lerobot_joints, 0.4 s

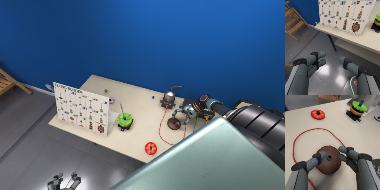R joints -14 47 65 102 -73 -47, 325 -433 933, 19 68 -71, 97 0 25, 31, tips 0 -25 145, 12 23 146, -12 24 146. L joints -51 2 135 0 -37 69, 320 238 1047, 73 0 -68, -26 -93 -27, 32, tips 0 25 146, 12 -24 147, -12 -24 147. Torso joints 945. Base. Head -30 52. Camera 115 -40 1700, 53 -31 -79, -50 -87 0
{"right_j1.pos": -14.4, "right_j2.pos": 47.0, "right_j3.pos": 64.8, "right_j4.pos": 102.3, "right_j5.pos": -72.6, "right_j6.pos": -47.2, "right_grip.pos": 25, "right_thumb_x.pos": 0.0, "right_thumb_y.pos": -24.8, "right_thumb_z.pos": 145.3, "right_index_x.pos": 11.5, "right_index_y.pos": 23.0, "right_index_z.pos": 146.0, "right_middle_x.pos": -11.5, "right_middle_y.pos": 23.8, "right_middle_z.pos": 146.4, "left_j1.pos": -51.2, "left_j2.pos": 1.6, "left_j3.pos": 135.1, "left_j4.pos": 0.1, "left_j5.pos": -37.1, "left_j6.pos": 69.5, "left_grip.pos": 25, "left_thumb_x.pos": 0.0, "left_thumb_y.pos": 24.8, "left_thumb_z.pos": 145.7, "left_index_x.pos": 11.5, "left_index_y.pos": -24.1, "left_index_z.pos": 146.5, "left_middle_x.pos": -11.5, "left_middle_y.pos": -24.1, "left_middle_z.pos": 146.5, "t1.pos": 945.0, "forward.pos": 0.0, "left.pos": 0.0, "turn_left.pos": 0.0, "pan.pos": -30.0, "tilt.pos": 52.0}

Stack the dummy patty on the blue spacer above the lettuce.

{"right_j1.pos": -13.7, "right_j2.pos": 46.9, "right_j3.pos": 63.0, "right_j4.pos": 102.2, "right_j5.pos": -73.7, "right_j6.pos": -48.7, "right_grip.pos": 25, "right_thumb_x.pos": 0.0, "right_thumb_y.pos": -24.9, "right_thumb_z.pos": 145.3, "right_index_x.pos": 11.5, "right_index_y.pos": 22.8, "right_index_z.pos": 145.8, "right_middle_x.pos": -11.5, "right_middle_y.pos": 23.2, "right_middle_z.pos": 146.3, "left_j1.pos": -51.2, "left_j2.pos": 1.5, "left_j3.pos": 135.1, "left_j4.pos": 0.1, "left_j5.pos": -37.1, "left_j6.pos": 69.4, "left_grip.pos": 25, "left_thumb_x.pos": 0.0, "left_thumb_y.pos": 24.9, "left_thumb_z.pos": 145.7, "left_index_x.pos": 11.5, "left_index_y.pos": -24.6, "left_index_z.pos": 146.5, "left_middle_x.pos": -11.5, "left_middle_y.pos": -24.6, "left_middle_z.pos": 146.5, "t1.pos": 945.0, "forward.pos": 0.1, "left.pos": 0.0, "turn_left.pos": 0.0, "pan.pos": -30.0, "tilt.pos": 52.0}
